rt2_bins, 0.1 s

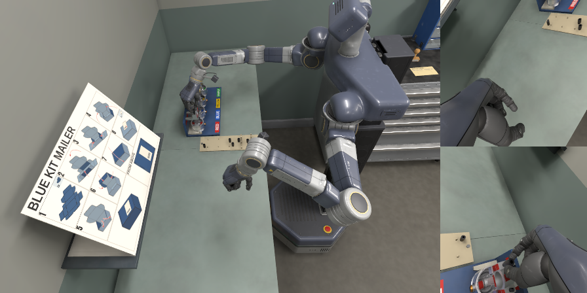R 646 -117 163, 1 1 -100, 68 73 2, 1, tips 15 35 125, 16 59 125, 7 44 67, -10 41 60, -21 41 54. L 419 372 241, -24 11 -96, -88 40 26, 12, tips 15 -27 124, 15 -65 125, 7 -43 74, -10 -40 66, -22 -39 60. Base. Camera 410 880 1074, 8 -64 -77, -100 -2 -9

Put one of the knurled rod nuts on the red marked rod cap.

0 128 129 128 128 128 128 254 128 128 128 128 128 128 128 128 128 128 128 128 128 128 128 128 128 128 128 128 128 224 128 128 128 128 128 128 128 128 128 128 128 128 128 128 128 128 128 128
